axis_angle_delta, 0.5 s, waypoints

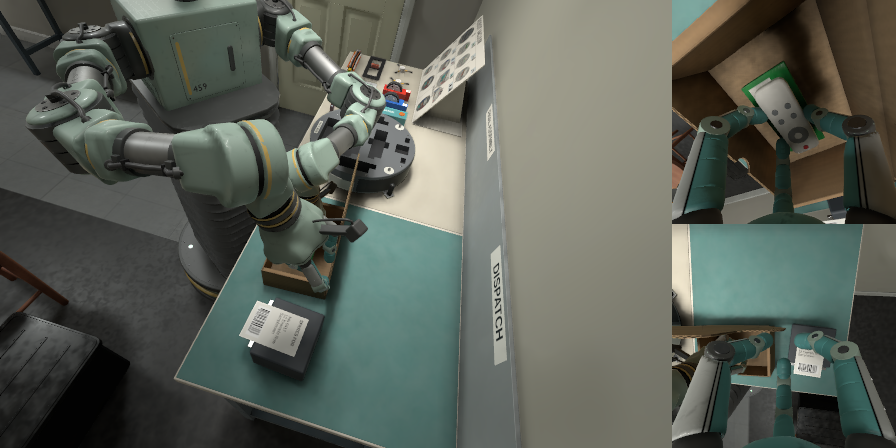R 690 -124 261, 22 31 -92, 16 -95 -28, 30, tips 0 -23 147, 19 11 147, -20 11 147. L 521 -22 52, 0 0 -100, 78 63 0, 44, tips 0 33 147, 24 -15 145, -24 -15 145. Base. Camera 863 -299 710, -40 45 -80, 63 76 11

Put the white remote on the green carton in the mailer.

right position: 0.0 0.0 0.0; rotation: -0.91 0.34 -0.25 0.1; gripper: 3.0; thumb: 0.0 0.1 0.0; index: 0.0 0.0 0.0; middle: 0.0 0.0 -0.1
left position: 0.0 0.0 0.0; gripper: 5.9; thumb: 0.0 0.8 -0.1; index: 0.9 -0.4 0.0; middle: -0.9 -0.4 0.0
base: 0.0 0.0 0.0
